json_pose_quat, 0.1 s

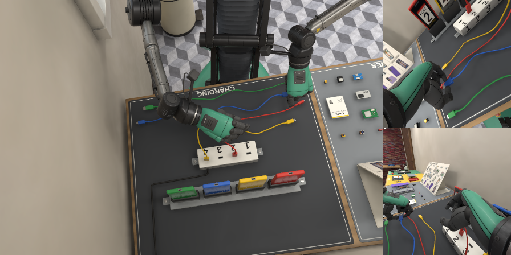R 432 30 160, -28 62 -73, 62 70 35, 13, tips 15 27 124, 15 66 125, 6 43 74, -10 40 66, -21 39 60. L 275 185 38, -12 0 -99, -98 -14 12, 4, tips 17 -33 106, 18 -60 107, 6 -44 64, -10 -41 57, -22 -41 52. Base. Camera 771 2 1021, -34 -13 -93, -10 99 -10
{"right": {"position": [0.432, 0.030, 0.160], "rotation": [0.243, -0.274, -0.889, -0.273], "gripper": 0.013, "thumb": [0.015, 0.027, 0.124], "index": [0.015, 0.066, 0.125], "middle": [0.006, 0.043, 0.074], "ring": [-0.010, 0.040, 0.066], "little": [-0.021, 0.039, 0.060]}, "left": {"position": [0.275, 0.185, 0.038], "rotation": [0.040, 0.755, -0.653, -0.047], "gripper": 0.004, "thumb": [0.017, -0.033, 0.106], "index": [0.018, -0.060, 0.107], "middle": [0.006, -0.044, 0.064], "ring": [-0.010, -0.041, 0.057], "little": [-0.022, -0.041, 0.052]}, "base": [0.000, 0.000, 0.000]}

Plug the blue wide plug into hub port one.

{"right": {"position": [0.426, 0.039, 0.161], "rotation": [0.241, -0.269, -0.890, -0.280], "index": [0.014, 0.067, 0.126], "middle": [0.006, 0.043, 0.075], "little": [-0.021, 0.038, 0.059]}, "left": {"position": [0.294, 0.171, 0.054], "rotation": [0.117, 0.728, -0.675, -0.026], "gripper": 0.000, "thumb": [0.018, -0.038, 0.104], "index": [0.019, -0.055, 0.105], "middle": [0.006, -0.045, 0.063], "ring": [-0.011, -0.043, 0.056], "little": [-0.021, -0.041, 0.051]}}
